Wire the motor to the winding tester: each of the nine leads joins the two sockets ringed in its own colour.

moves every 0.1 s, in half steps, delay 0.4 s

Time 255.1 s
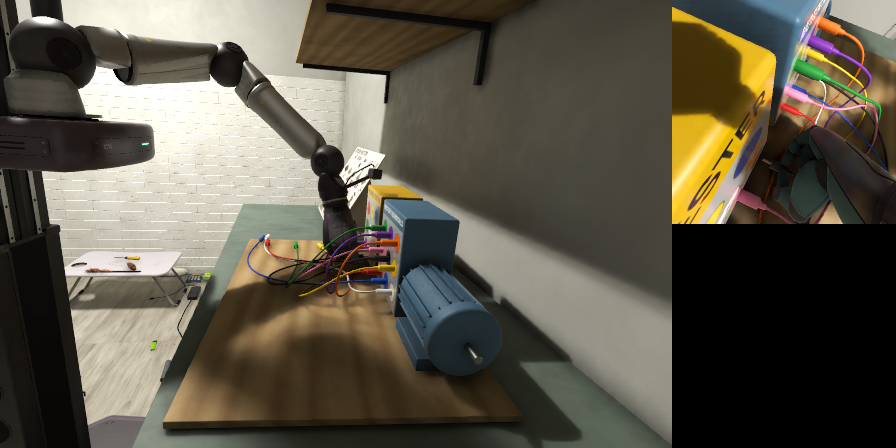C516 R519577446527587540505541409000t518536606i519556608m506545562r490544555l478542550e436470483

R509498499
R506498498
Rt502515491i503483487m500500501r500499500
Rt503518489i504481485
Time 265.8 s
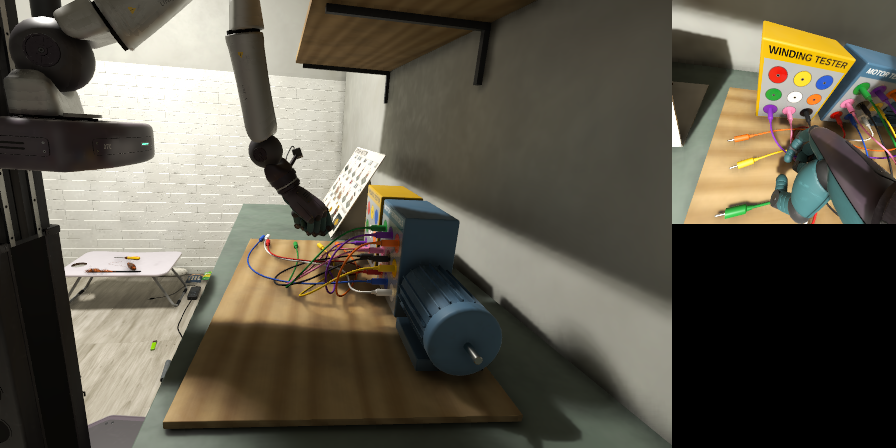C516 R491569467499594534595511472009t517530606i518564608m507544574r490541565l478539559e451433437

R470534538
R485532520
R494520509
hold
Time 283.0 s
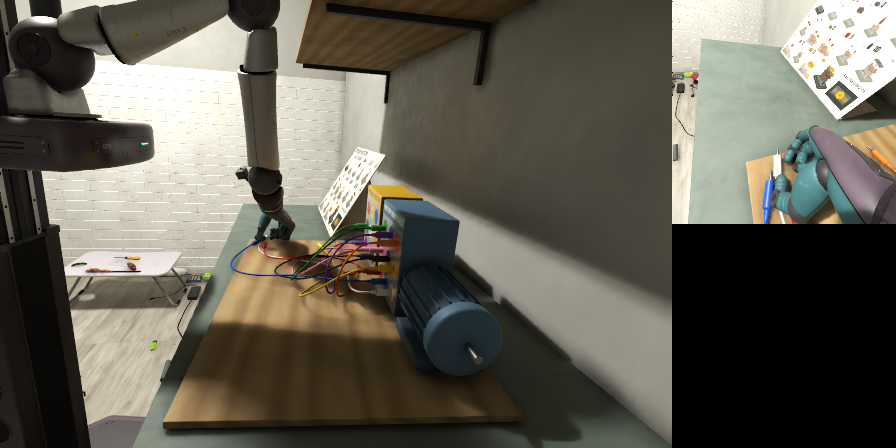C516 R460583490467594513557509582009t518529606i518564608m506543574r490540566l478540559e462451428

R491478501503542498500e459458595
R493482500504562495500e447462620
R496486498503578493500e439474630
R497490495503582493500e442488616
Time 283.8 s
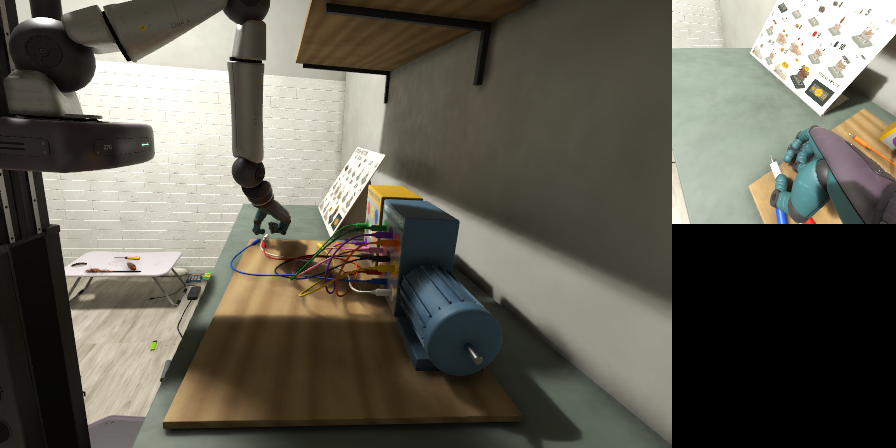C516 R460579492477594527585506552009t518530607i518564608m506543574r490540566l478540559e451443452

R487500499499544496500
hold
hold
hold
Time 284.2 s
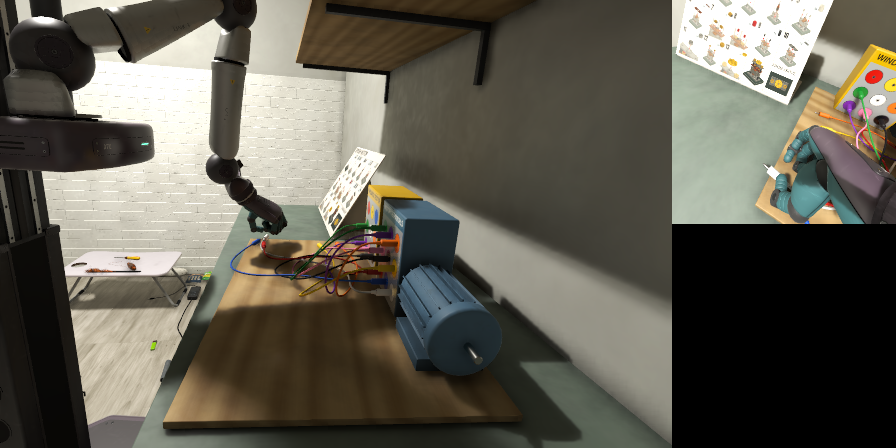C516 R459578492497594534600501507009t518530607i518564608m506543574r490540566l479539559e441444468

hold
hold
hold
R496512498500502500500
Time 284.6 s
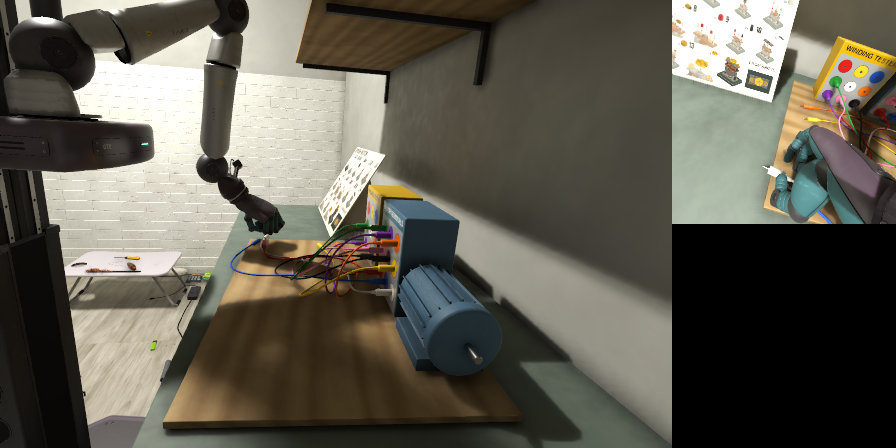C516 R458578492503594534600500493009t518530607i518564608m506543574r490540566l479539559e439444471

R496524498500504500500
R494530499
R497524500
R496518498
R499510498
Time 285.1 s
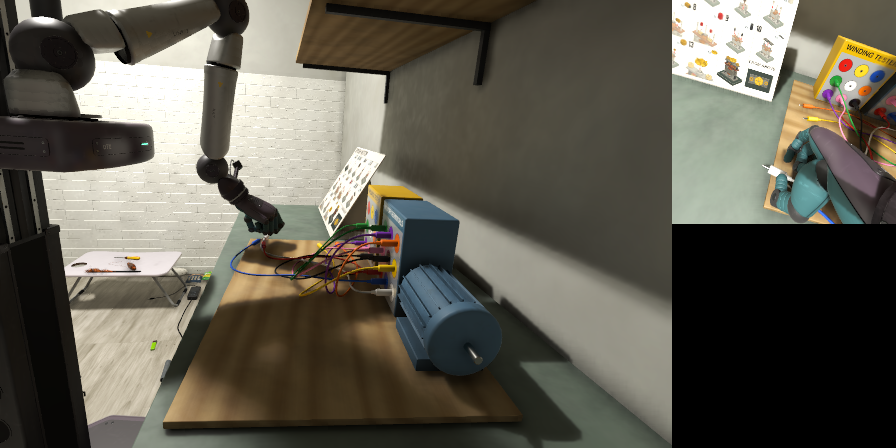C516 R458580492503594534600500492009t518530607i518564608m506543574r490540566l479539559e439446472

hold
hold
hold
hold
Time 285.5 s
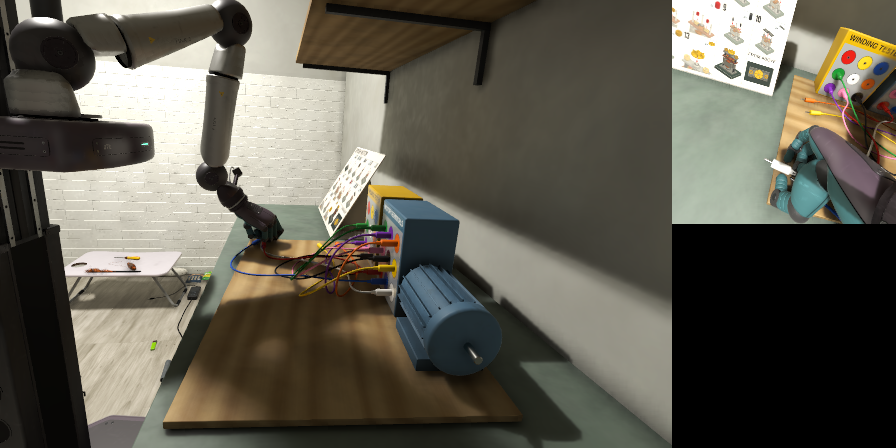C516 R458584492503594534600500491009t518530606i518564608m506543574r490540566l479539559e440450473

Rt499500500
hold
hold
hold
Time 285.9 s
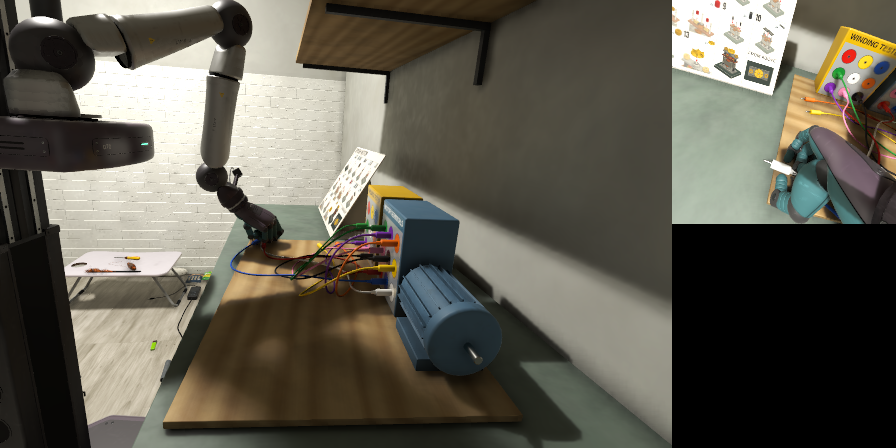C516 R458584492503594534600500491009t518530606i518564608m506543574r490540566l479539559e440450473

hold
hold
hold
hold
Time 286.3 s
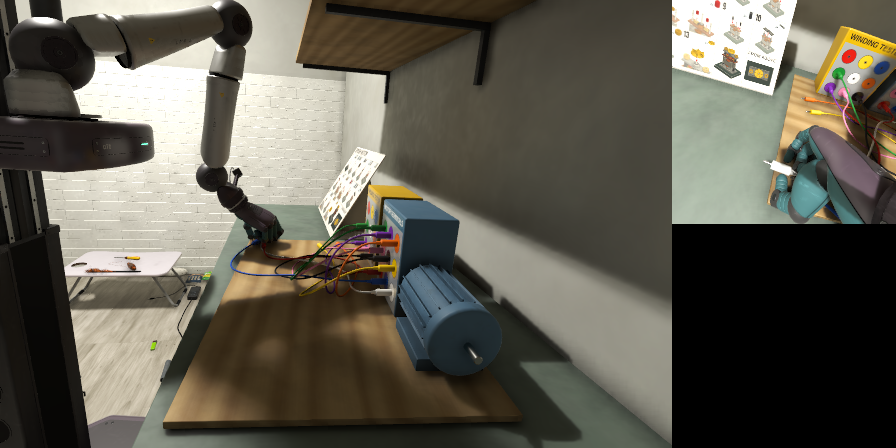C516 R458584492503594534600500491009t518530606i518564608m506543574r490540566l479539559e440450473

Rt500505500i501495500
hold
Ri501495500
Ri500495500
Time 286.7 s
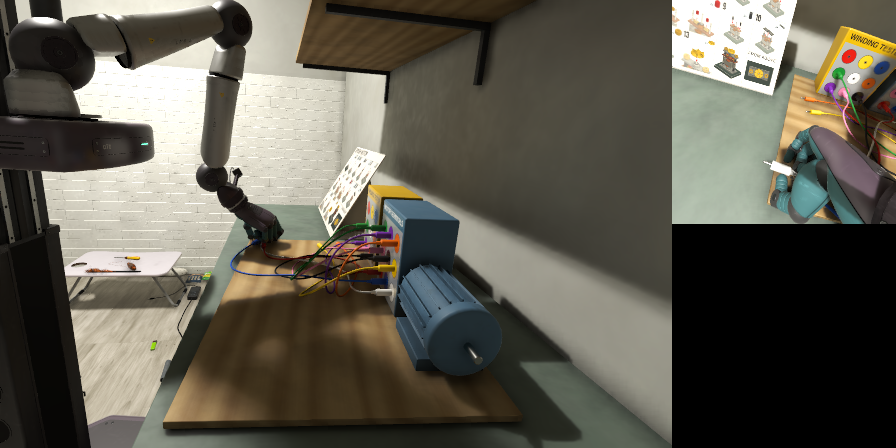C516 R458584492503594534600500491009t518530606i518564608m506543574r490540566l479539559e440450473

Ri500495500
Rt500502498i500495497
Rt501514491i503486490m500500498r500501498l500501498
Rt503524483i505478482m500500497r500500497l500500497
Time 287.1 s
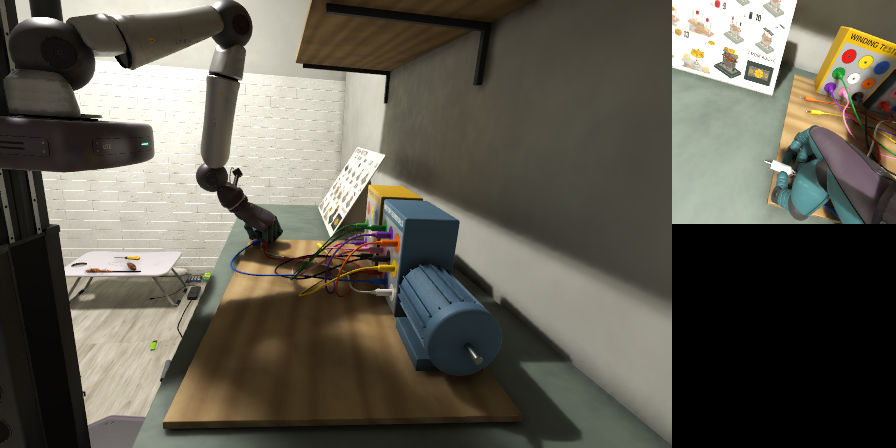C516 R458584492503594534600500491002t518534606i519559608m506543574r490540566l479539559e440450473

Rt503522486i504481486m500500497l501500497
Rt502519490i503483490m500500497r500500497l501501497
Rt502514493i502487493m500500497r500500497l501501498
Rt502512494i502488494m500500497l500500498
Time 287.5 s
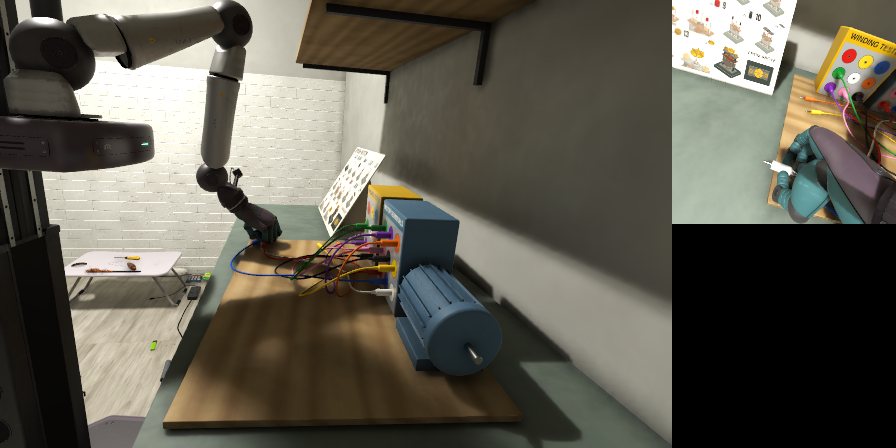C516 R458585492503594534600500491000t518535605i519556606m506543572r490540564l479539558e440450473

Rm500500497r499500497l500500498
R499494498
R498484497t502513493m500500497r500501497l500501498
R498462494
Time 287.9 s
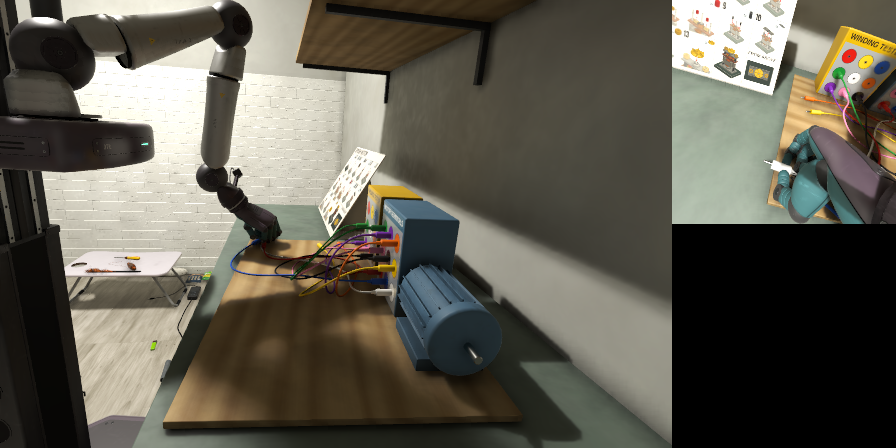C516 R458584492503594534600500491000t517536605i519556607m506543569r491540561l479540555e440450473

R502440489500504500500m500500497r500501498l500501498
R519418475500518503500
R539410461502534506500
R555420450501548509500m500501499r499501499l500501499
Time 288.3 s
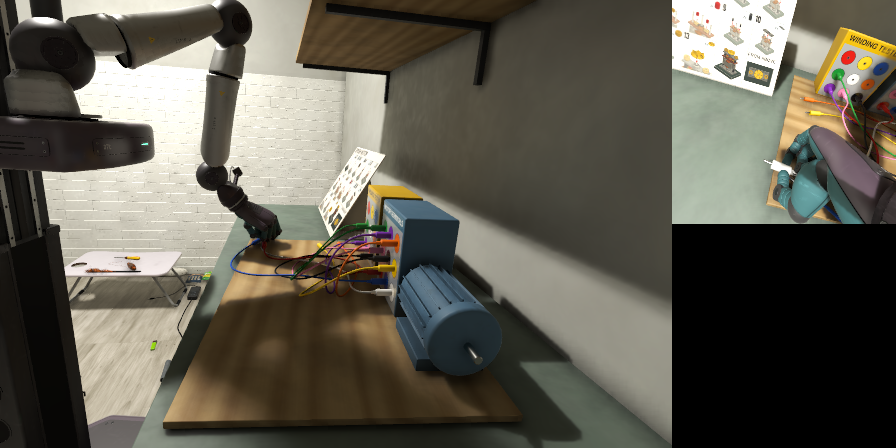C516 R458581492503594534600500491000t518536605i519556607m507543565r491541558l479541552e440448472

R562440445500556510500
R563460447501560512500t502514492i503486492m500502499r500502499
R564472448502560510500t503517490i504484490
R563480451504560509500t503520487i504481487
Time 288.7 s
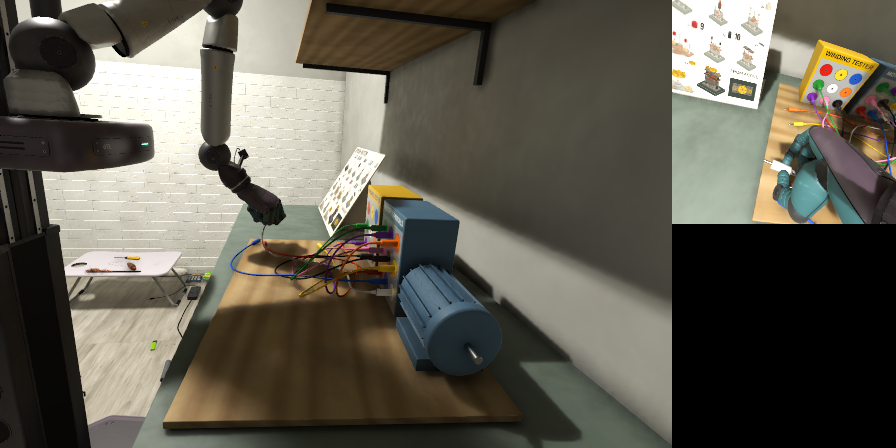C516 R464568486506594533597503474000t518536605i519556607m507544563r490541557l478541551e435432465

R563484454504560509500t502516490i503484490
R561488455504560509500t501513493i502488493
R563492454507560510500i502488493
R566496454507562510500t502513493
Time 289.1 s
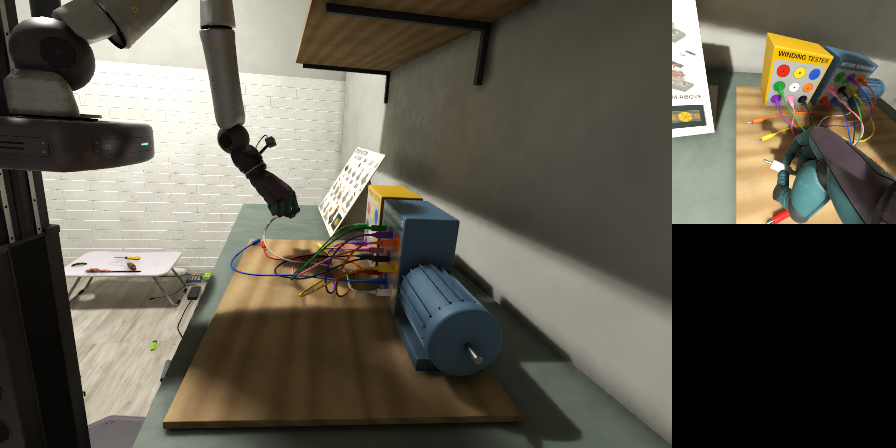C516 R477561476513594531577510438000t518536605i519555607m507545562r490543556l478542550e431426462

R569500452508562509500
R573504454508562509500
R583506454509560506500t503516490i502485490
R595514458508554504500t503516491i502485491
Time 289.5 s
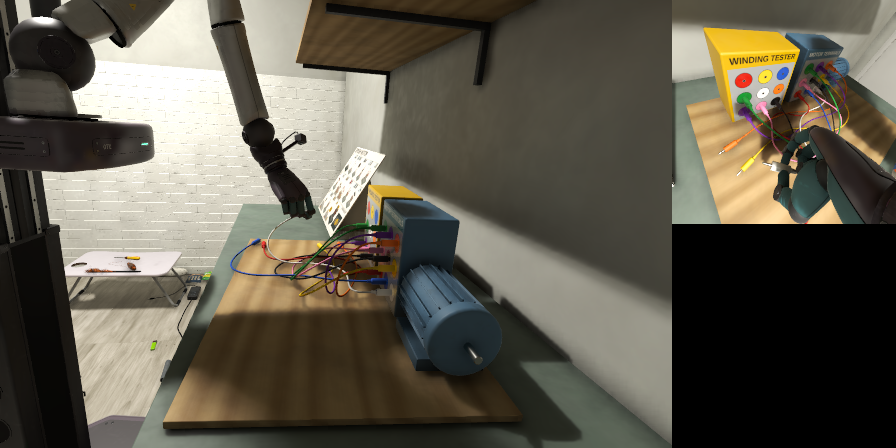C516 R488560469518594529553516417000t517536606i520556607m507545562r490543556l478542550e435426457

R603520462508546504500e560562461
R588524473504528502500t503519489i504483489
R562520484503514500500t504521486i505480486
R530510494t504524483i505478483
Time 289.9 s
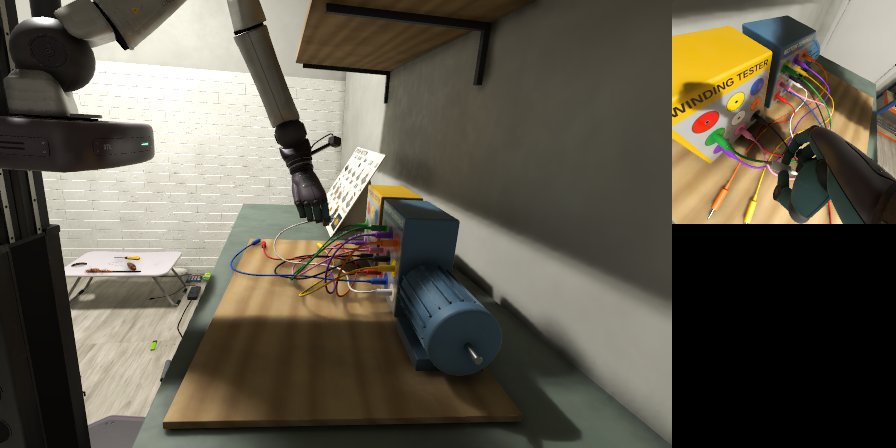C516 R506562461525593526515523404000t518536605i519556607m507545562r490543556l478542550e446432447

R510502498t504524484
Rt503520487i504482487m500500499r499501499
Rt502516491i503485491m500500498r499501498l500501499
Rt501513493i502488493m500500499r500501499
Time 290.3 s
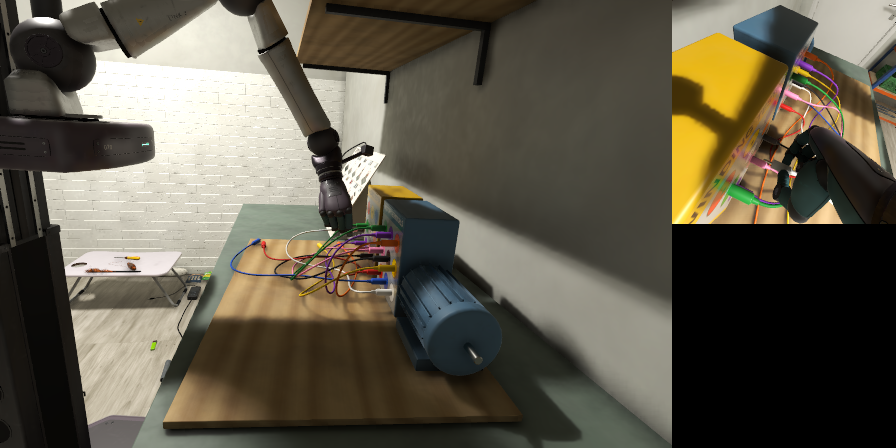C516 R516566458526593525505524403000t518536605i519555607m507545562r490543556l478542550e453441444

hold
Rt502513493m500500501r500500501l500499501
hold
hold
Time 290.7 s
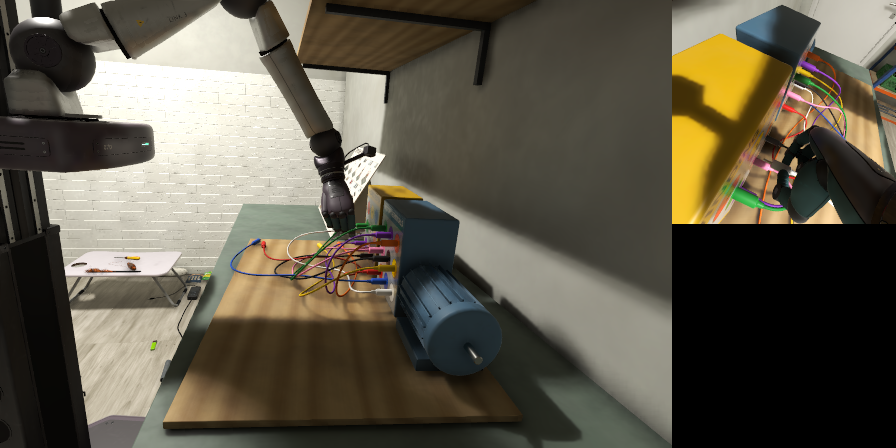C516 R517565458526593525506524403000t518536606i519556608m507546561r490544554l478543550e453441444

R503500498500504500500
R509500499500510500500
R513500498
R512498499
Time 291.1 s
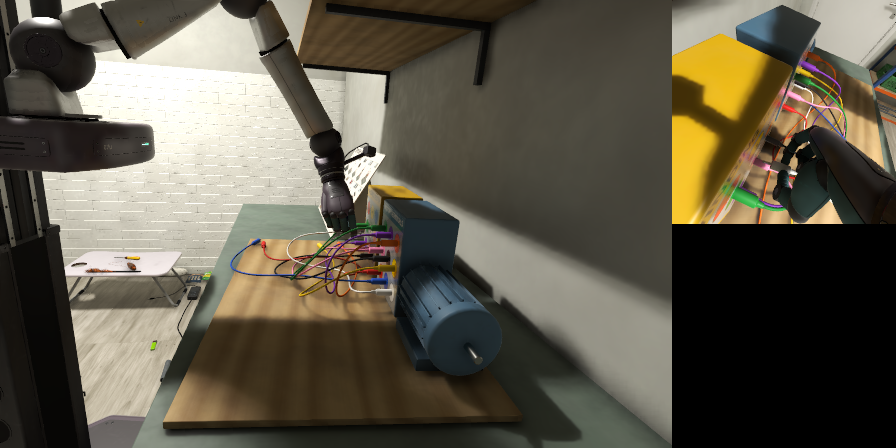C516 R517565458526593525506524403000t518536606i520556608m507546562r490544555l477542550e453441444

R510498498
R509498499
R509498499
R510498500
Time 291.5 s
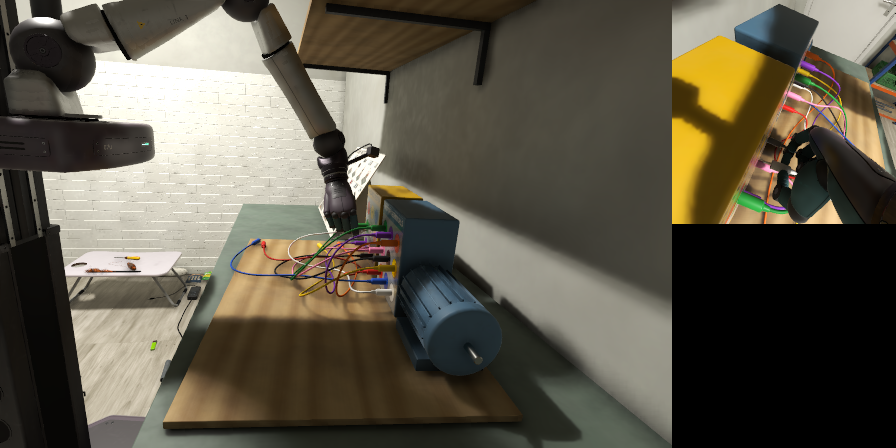C516 R519566458527593524501524403000t518536606i520556608m507546562r490544555l477542550e454443444

hold
Rt502515492i501486491m500500501l501500500
Rt503518489i502483488
R502498499t504520487i503481486
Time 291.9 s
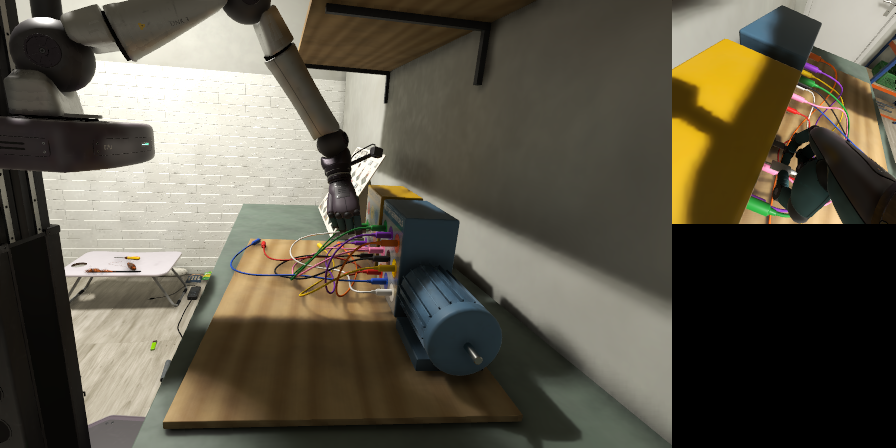C516 R521566458527593524501524403000t518536606i520556608m507546562r490544555l477542550e455444443

Rt504523484i504479484
Rt505525482i506477482
Rt505526481i506477481
R506498498t505527480i506476480
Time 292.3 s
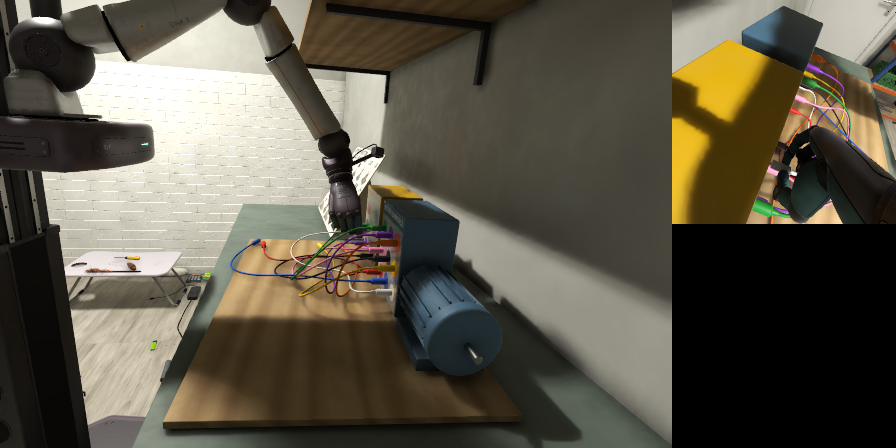C516 R521566458527593524501524403000t518536605i519555607m506546563r490544556l478542550e455444443

R510498498
R515498497
R518498497
R518496497
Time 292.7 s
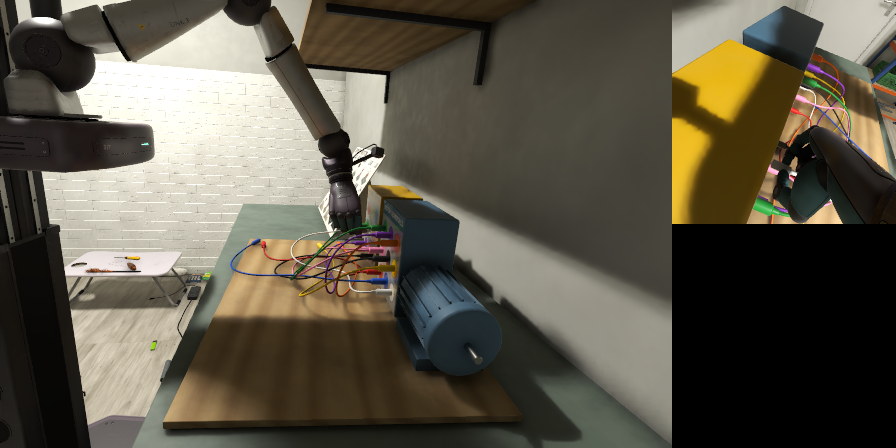C516 R521566458527593524501524403000t518536605i519555607m507546563r490544556l478542550e455444443

R520496498
R519496499
hold
hold
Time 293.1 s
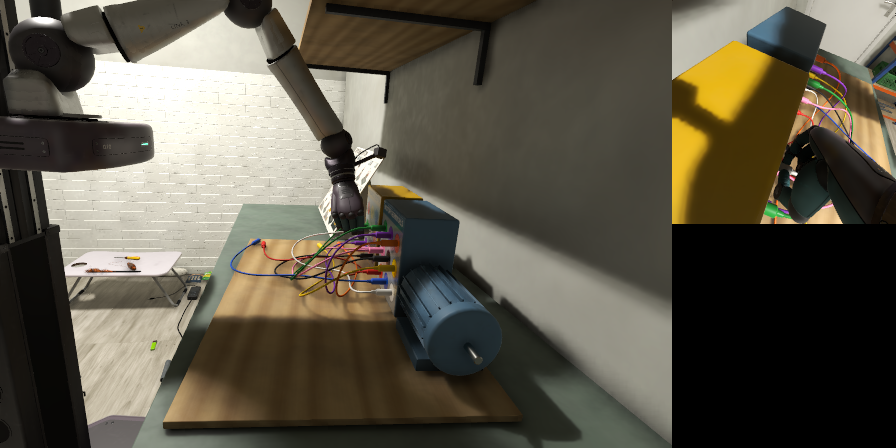C516 R523566458527593524501524403000t517537605i519556607m507546563r490544556l478542550e456446443

Rt506525482i506476481
R504498499t503513493i503487493
R500498497t500499500i500499500
R499498498t500498500i500502500
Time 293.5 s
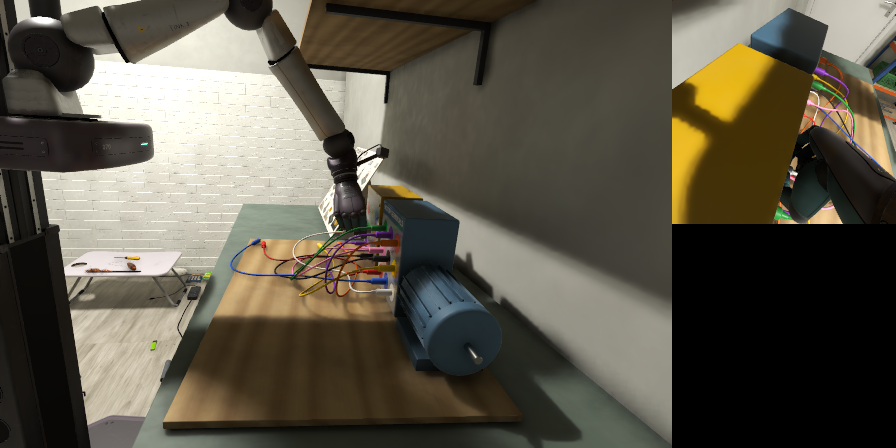C516 R524566458527593524501524403000t517537605i519556607m507546563r490544556l478542550e456446443

R496498498t500496500i500503499
R494494499t500494500i499507499m500499503r500498502l500499502
R489486498t501493501i499507500m500498507r500499504l500499503
R473474504498494501500t501497501i499505501m500498507r500498504l501498506
R459466511498486501500t501500501i500501501m500499507r500497504l501499503
R451470524496468505500m500500505r500497504
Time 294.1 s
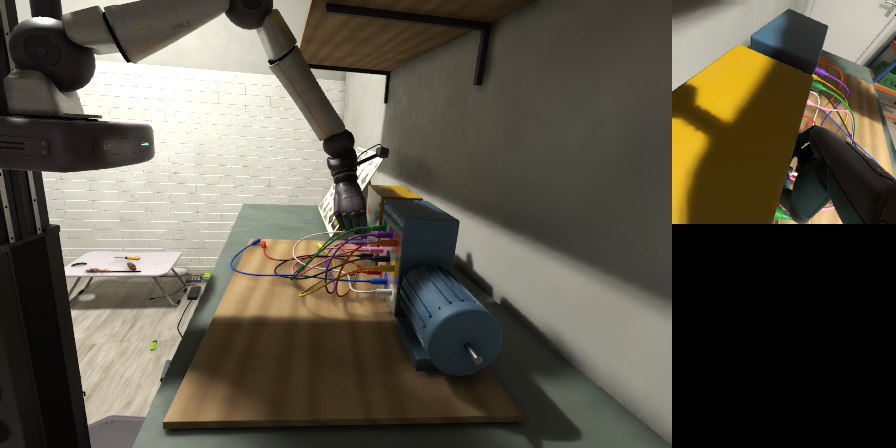C516 R524566458527593524501524403006t516532605i518560607m507545563r490543556l478542551e456446443

R454478532493450507500r500499504l501499503e475462510
R461490535490438507500
R470498533489434505500r500500502
R474504533489434505500m500500501r500500502l500500502
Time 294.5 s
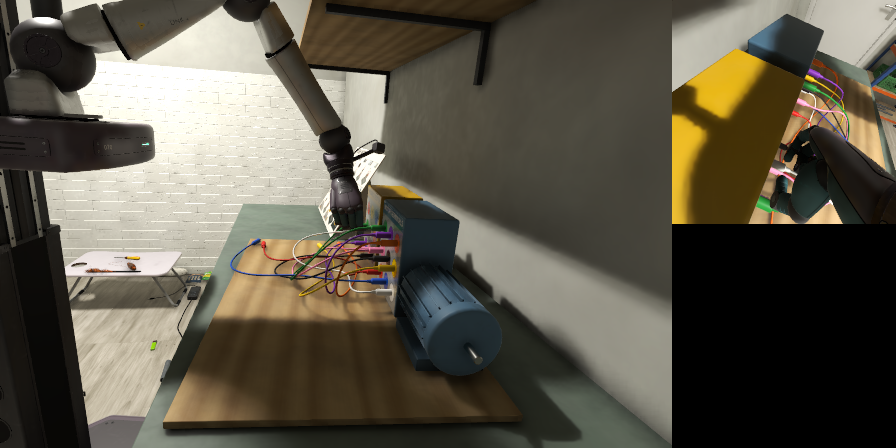C516 R519562460526593524506524403010t517529606i518565608m507543571r490540561l478540555e453439443

R480504534488434504500
R481506533488434504500r500501501
R483508531487434502500
R485510530487434499500e491500518
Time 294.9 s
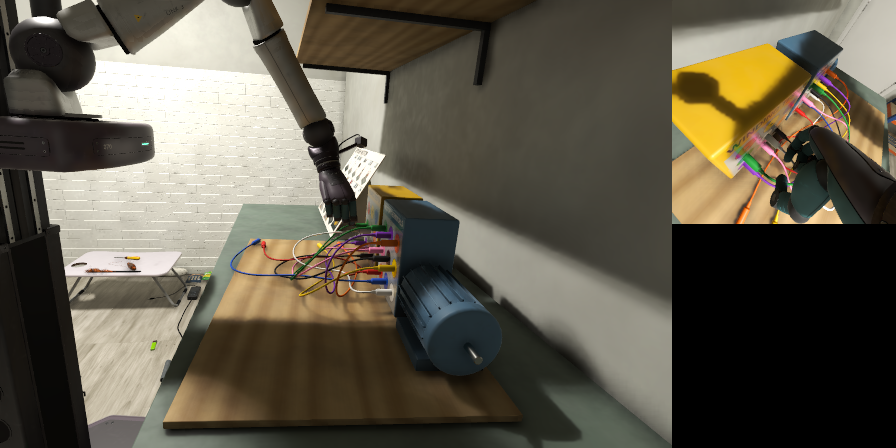C516 R512560467510596525545518412009t518530606i518564608m507543574r490539565l479539558e450435445

R486512529487434499500e490500524
R487512531489434498500e490502524
R487514531488436496500
R488516532489436495500
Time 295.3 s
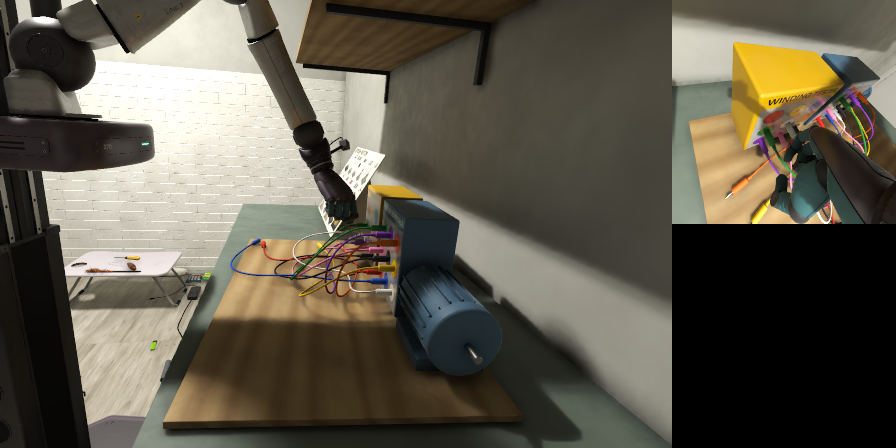C516 R509562472500598520573514433009t518530606i518564608m507543574r490540566l479539559e448434446

R490518531490434492500
R493522532490434492500
R496526532490434492500
R506534533492434491500
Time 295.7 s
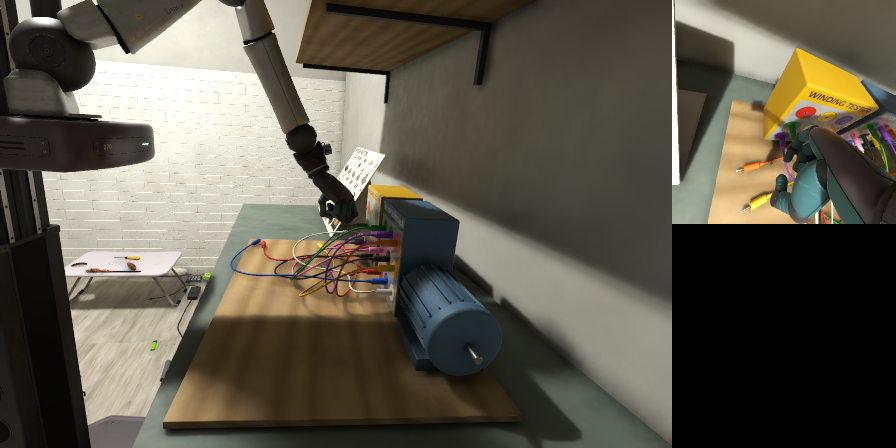C516 R507565478495599511595508471009t518530606i518564608m507543574r490540566l479539559e447435451

R513540530493438490500
R523540516497456492500
R528534505499476496500
R520522498
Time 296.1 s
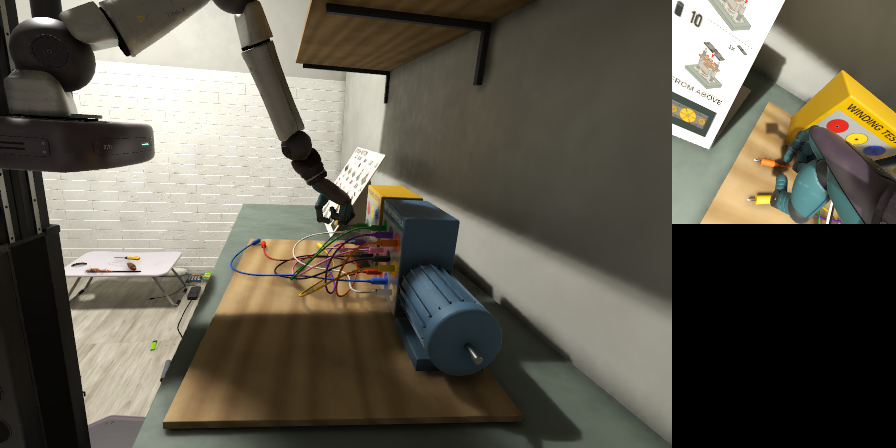C516 R506569483496600503600504506009t518530606i518564608m507543574r490540566l479539559e448439452

hold
hold
hold
hold
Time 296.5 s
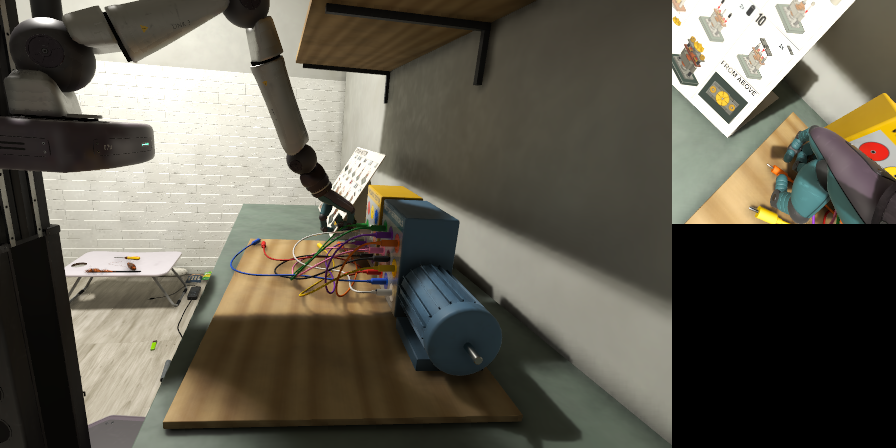C516 R510576486499600500595501531009t518530606i518564608m507543574r490540566l479539559e455446447

hold
hold
R499510491499504498500
R501524484500508497500
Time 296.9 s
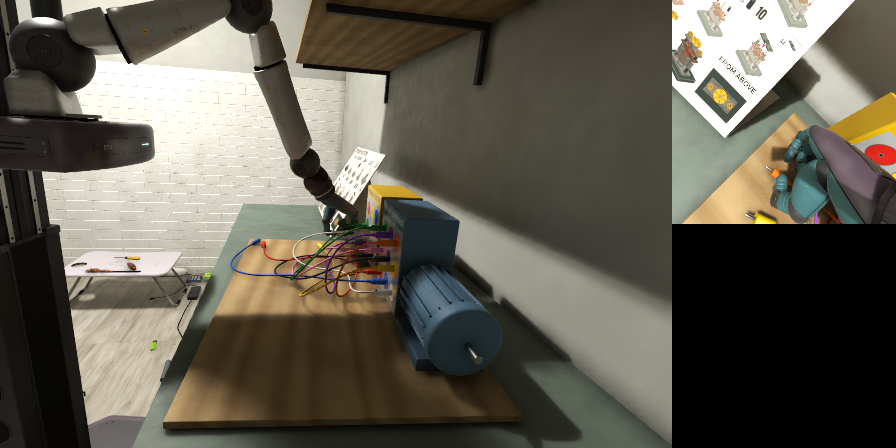C516 R511577486500600500595500531009t518530606i518564608m507543574r490540566l479539559e455447446

R502536486
R501536492
R499528496500502500500
R499516498
R499506498
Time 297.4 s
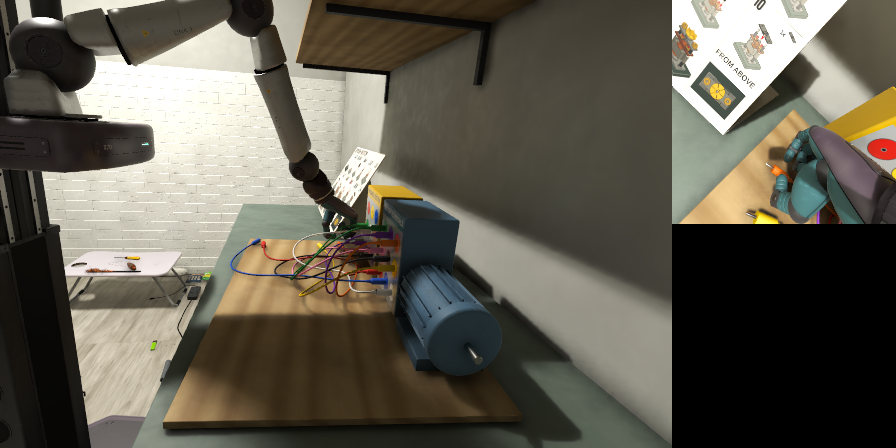C516 R512580485501600500596499528009t518530606i518564608m507543574r490540566l479539559e457450446

hold
hold
hold
hold
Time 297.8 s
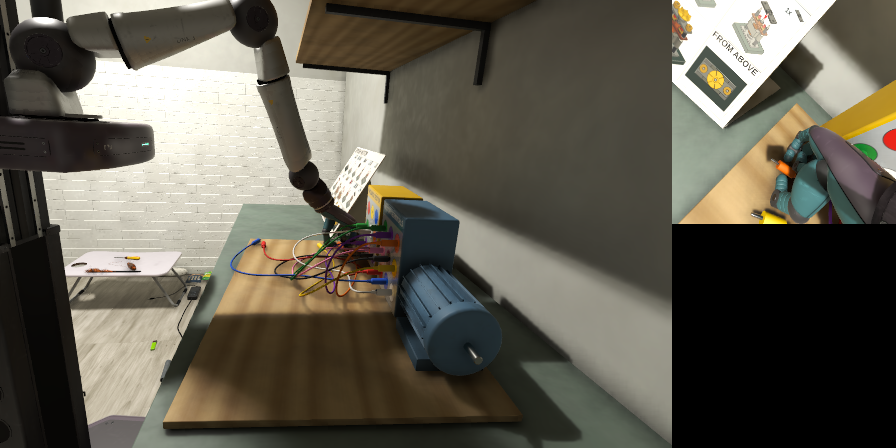C516 R512584484501600500596499527009t518530606i518564608m507543574r490540566l479539559e458454446

Rt500505500i500495500
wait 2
Ri501495500
Rt500499500
Rt500499499i500498499
Rt501506496i501494496m500500498r500500498l500500498
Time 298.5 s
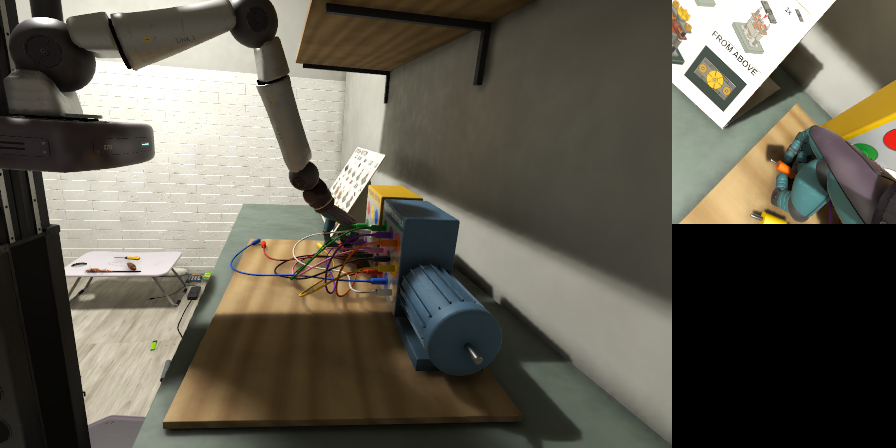C516 R512584484501600500596499527003t518534606i518560608m507543574r490540566l479539559e458454446

Rt502513493i502490494m500500497r500500497
R498496497t502514492i502489493m500500497l501500497
R499488498t501514493i502488494m500500497r500500497l501501497
R498480501m500500497r500500497
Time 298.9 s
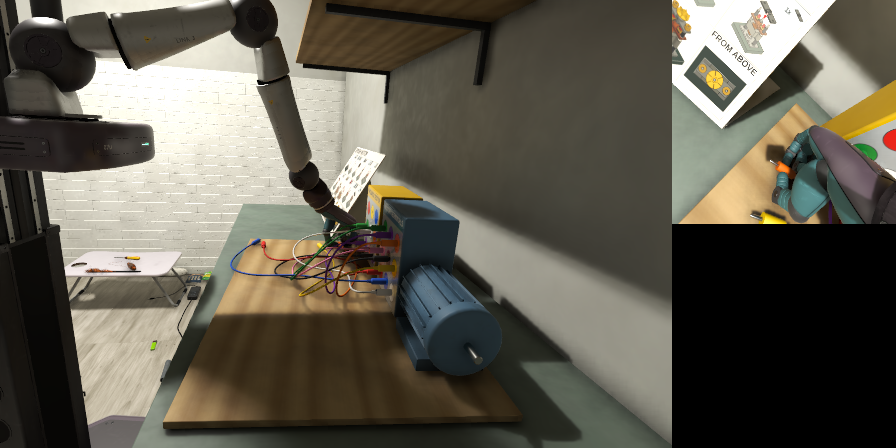C516 R512584484500600500596500527002t518533606i519557607m507543574r490540565l479539559e458454446

R497470509m500500497l501501498
R495470521t502513493i501487493m500500497r500500497l500500498
R495476535
R495490542t503513493m500500497r500501497l500500498
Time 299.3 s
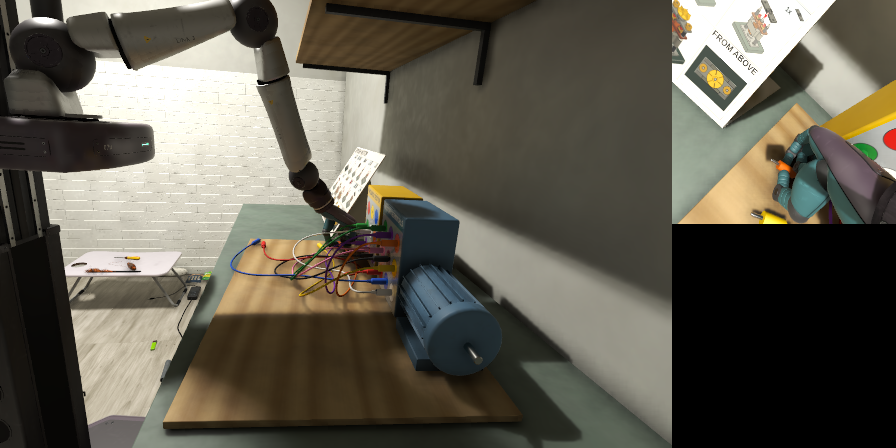C516 R512584484501600500596500527000t518536605i519556606m507543570r490540562l479540556e458453446

R495510542e489518540
R495524531m500500497l500501498e498530528
R497528517m500501498r500501498
R497522507
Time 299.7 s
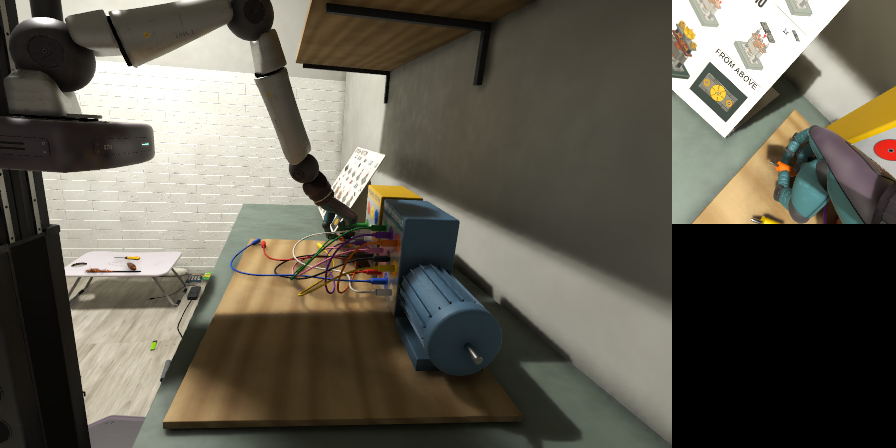C516 R511579490501600500596499527000t517536605i520556607m507544567r490540559l479540553e454450452

hold
Rt503514493m500501499r499502499l500501499
hold
hold
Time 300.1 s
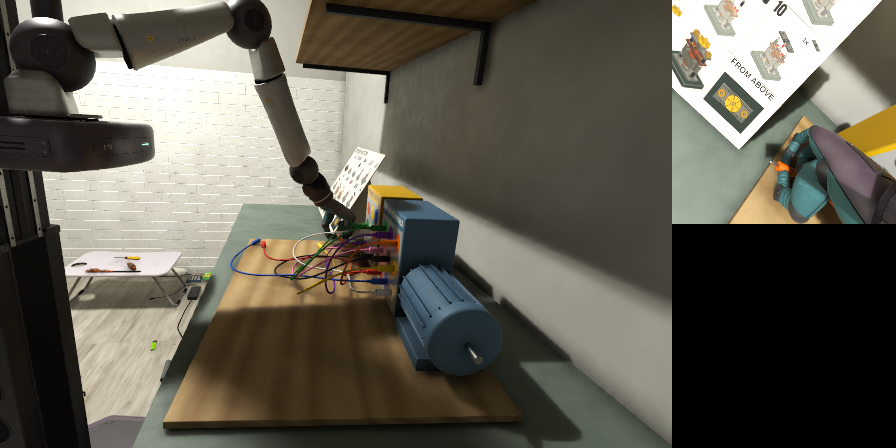C516 R511584494500600500596500527000t517536605i520556607m507544564r490542556l478541551e454454456

Rt501507496i500493496r500499500
R498500497t499500500i500499500m500499501l500499501
R499500496508500501500t500498500i500502500
R500500493516500506500t500496500i500504500
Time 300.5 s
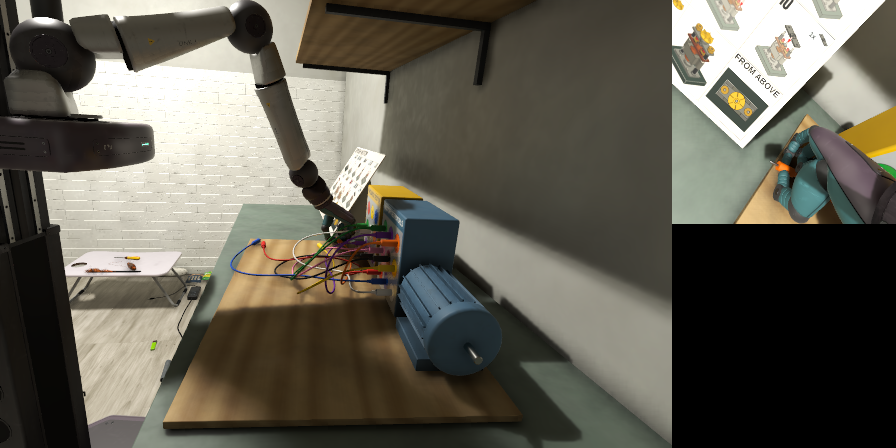C516 R511584494500600500596500527000t517536606i520556607m507545563r490543555l478542550e454455456

R500500490526500509500t501494501i500507500m500500503r500499502l501500501
R500498490531500510500t500494501i499507500m500500506r500499503l501500503
R500498490536500509500t500495501i498507501m500499507r500499507l501499503
R500500490537500511500i499502500m500500506r500499506l501498506
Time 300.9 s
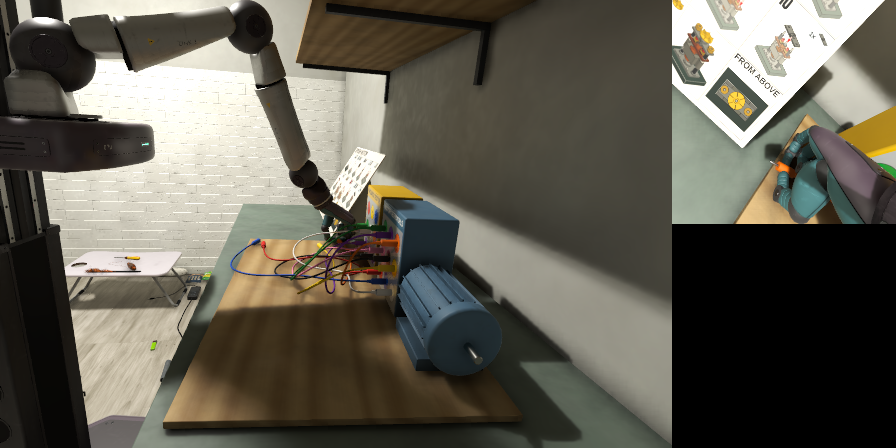C516 R511584494500600502596499527002t517534606i520558607m507544564r490542556l478541551e457455451

R500500490532500507500i499499500m500500505
R501500492523500506500t500499500i499500500r500500504l500499505
Rt500506498i501494498m500500501r500500501l500500501
Rt500513495i502489495m500500497r500501498l500501498
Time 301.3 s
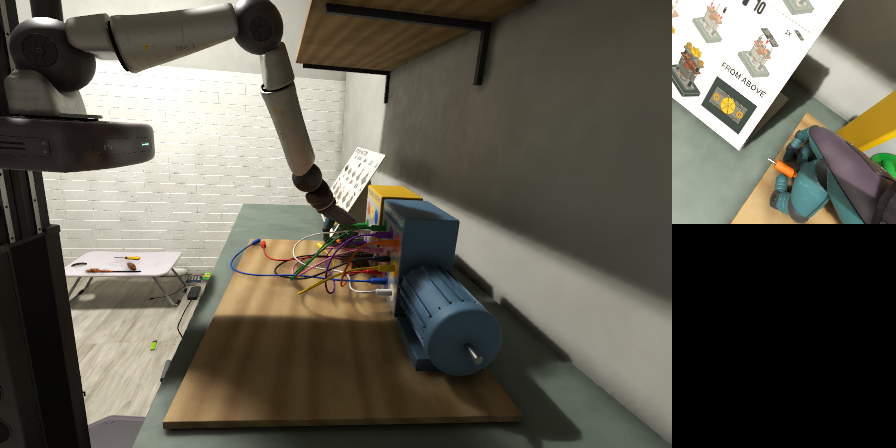C516 R511584493494598521596500527011t518529606i518566608m507544570r490541561l478540554e464461429

Rt501516494i503486493r500500497l501501497
Rt499497502i499504502m499500501r500500502l501500501
Ri498507503r500500502
Rt500493503i498508504m500500503r500500502
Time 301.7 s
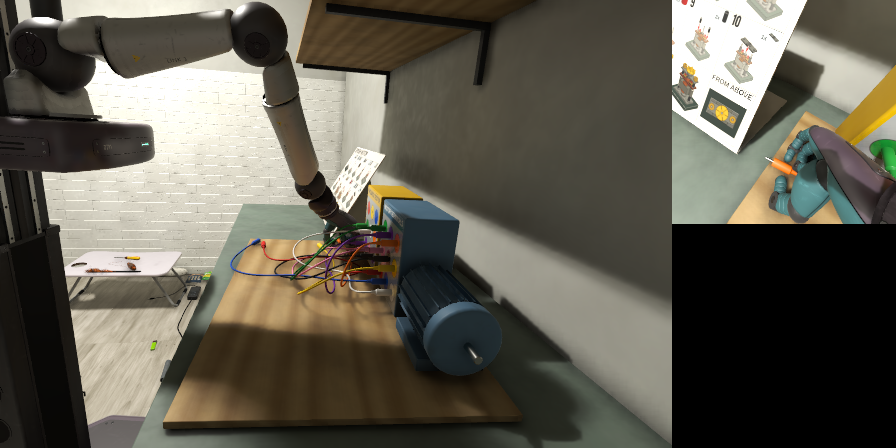C516 R511584493491594533596500527008t518530605i518562607m507544573r490540565l478539559e466467417

Rt500495502i499504502r500500501l500500501
Ri500501501r500500501
hold
hold
